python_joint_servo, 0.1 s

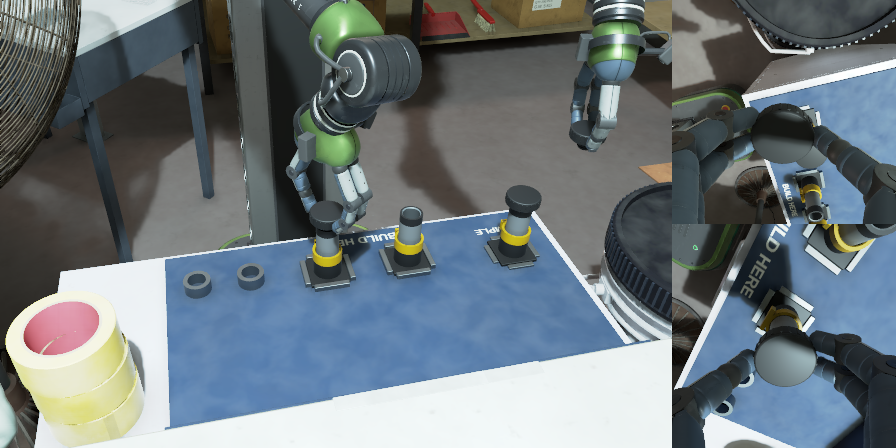R joints -22 32 41 -11 -111 -16, 536 -57 119, 1 0 -100, 79 62 1, 40, tips 0 -29 145, 12 28 146, -12 28 146. L joints 17 3 96 24 -66 141, 533 313 197, 0 0 -100, 95 -32 0, 40, tips 0 29 145, 12 -27 146, -12 -28 146. Torso joints 821. Base. Camera 1228 -201 663, -76 17 -63, 22 98 0
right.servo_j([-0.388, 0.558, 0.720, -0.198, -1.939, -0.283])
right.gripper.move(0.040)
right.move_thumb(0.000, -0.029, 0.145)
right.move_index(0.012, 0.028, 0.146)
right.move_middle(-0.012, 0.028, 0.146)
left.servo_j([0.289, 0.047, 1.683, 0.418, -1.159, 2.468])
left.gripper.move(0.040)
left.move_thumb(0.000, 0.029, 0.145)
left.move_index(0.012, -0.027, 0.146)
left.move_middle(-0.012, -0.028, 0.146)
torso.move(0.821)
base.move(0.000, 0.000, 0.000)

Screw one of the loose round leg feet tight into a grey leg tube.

right.servo_j([-0.309, 0.571, 0.694, 0.167, -1.937, 0.250])
right.gripper.move(0.024)
right.move_thumb(0.000, -0.018, 0.143)
right.move_index(0.012, 0.019, 0.145)
right.move_middle(-0.012, 0.020, 0.145)
left.servo_j([0.288, 0.047, 1.684, 0.417, -1.160, 2.469])
left.gripper.move(0.025)
left.move_thumb(0.000, 0.018, 0.142)
left.move_index(0.012, -0.019, 0.144)
left.move_middle(-0.012, -0.020, 0.145)
